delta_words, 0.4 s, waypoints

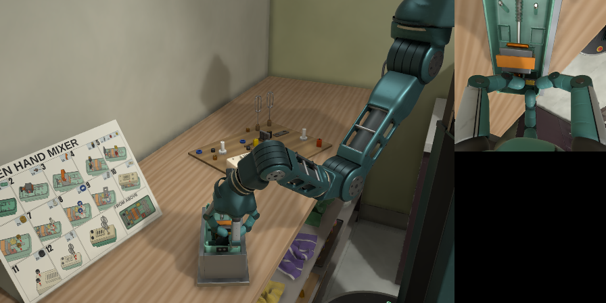R 2 606 766, -6 100 6, 91 8 -41, 17, tips 0 -20 136, 17 10 137, -10 6 132. Base. Camera 702, -1 45 89, 100 1 0

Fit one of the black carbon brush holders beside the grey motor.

R down 1 tipaway 0 open 4t500498500i502501500m498501500 B500500500
